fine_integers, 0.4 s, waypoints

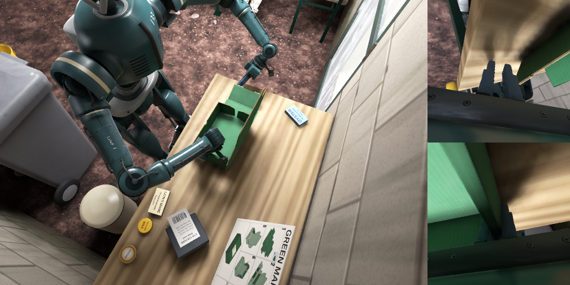R 356 -127 835, -33 1 -94, -3 -100 0, 9. L 371 293 828, -40 -52 -75, 23 -85 47, 14. Base. Camera 586 -478 1783, -19 40 -90, 91 42 0
35592,-12651,83465,-30871,455,5273,891,37058,29254,82822,25240,1550,-6297,1402,0,0,0

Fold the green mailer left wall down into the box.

35590,-12655,83164,-30783,368,5345,401,36936,24550,83128,25288,1453,-6338,1402,18,24,0
